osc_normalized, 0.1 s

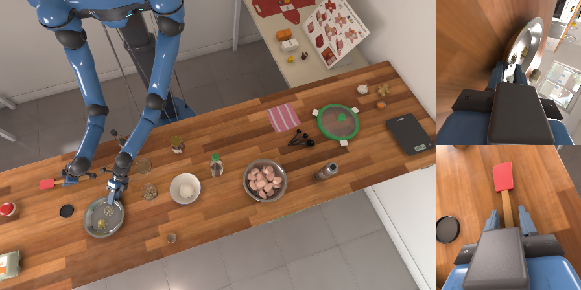R 585 -438 19, 2 -71 -70, -100 -2 0, 44. L 728 -191 29, 66 -46 -60, 49 -35 80, 27. Base. Camera 1002 301 1214, -38 4 -92, 15 99 -2

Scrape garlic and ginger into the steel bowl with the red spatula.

[-0.002, 0.001, -0.003, 0.000, 0.000, 0.000, 0.92, 0.001, -0.003, -0.002, 0.000, 0.000, 0.000, 0.98, 0.000, 0.000, 0.000]
